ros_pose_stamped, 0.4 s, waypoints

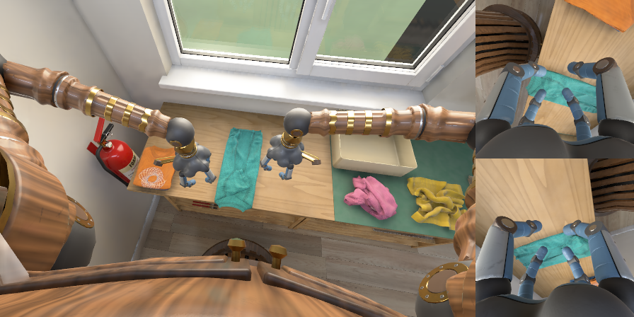R 500 -95 1009, 0 2 -100, -39 92 2, 67, tips 0 -48 179, 36 0 179, 0 39 179, -37 0 179. L 413 216 1012, 1 -2 -100, 40 92 -2, 70, tips 0 48 179, 37 0 179, 0 -42 179, -37 0 179. Base. Camera 101 11 1780, 46 7 -88, 15 -99 0
right_pose: {position: {x: 0.5003, y: -0.0951, z: 1.0094}, orientation: {x: -0.198, y: 0.980, z: 0.010, w: 0.004}}
right_gripper: {position: 0.0668}
right_thumb: {thumb_x: 0.0000, thumb_y: -0.0479, thumb_z: 0.1793}
right_index: {index_x: 0.0365, index_y: 0.0001, index_z: 0.1794}
right_middle: {middle_x: -0.0002, middle_y: 0.0385, middle_z: 0.1795}
right_ring: {ring_x: -0.0369, ring_y: 0.0001, ring_z: 0.1794}
left_pose: {position: {x: 0.4134, y: 0.2160, z: 1.0124}, orientation: {x: 0.205, y: 0.979, z: -0.011, w: 0.005}}
left_gripper: {position: 0.0703}
left_thumb: {thumb_x: 0.0000, thumb_y: 0.0480, thumb_z: 0.1788}
left_index: {index_x: 0.0367, index_y: 0.0000, index_z: 0.1793}
left_middle: {middle_x: -0.0002, middle_y: -0.0419, middle_z: 0.1790}
left_ring: {ring_x: -0.0370, ring_y: 0.0000, ring_z: 0.1792}
base: {forward: 0.0000, left: 0.0000, turn_left: 0.000}

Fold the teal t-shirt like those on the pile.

right_pose: {position: {x: 0.4784, y: -0.0857, z: 0.9999}, orientation: {x: -0.226, y: 0.974, z: 0.014, w: 0.006}}
right_gripper: {position: 0.0370}
right_thumb: {thumb_x: 0.0000, thumb_y: -0.0307, thumb_z: 0.1784}
right_index: {index_x: 0.0248, index_y: 0.0001, index_z: 0.1779}
right_middle: {middle_x: -0.0002, middle_y: 0.0254, middle_z: 0.1780}
right_ring: {ring_x: -0.0247, ring_y: 0.0001, ring_z: 0.1779}
left_pose: {position: {x: 0.4064, y: 0.2090, z: 1.0032}, orientation: {x: 0.233, y: 0.972, z: -0.015, w: 0.008}}
left_gripper: {position: 0.0394}
left_thumb: {thumb_x: 0.0000, thumb_y: 0.0286, thumb_z: 0.1789}
left_index: {index_x: 0.0270, index_y: 0.0000, index_z: 0.1795}
left_middle: {middle_x: -0.0002, middle_y: -0.0287, middle_z: 0.1792}
left_ring: {ring_x: -0.0272, ring_y: 0.0000, ring_z: 0.1794}
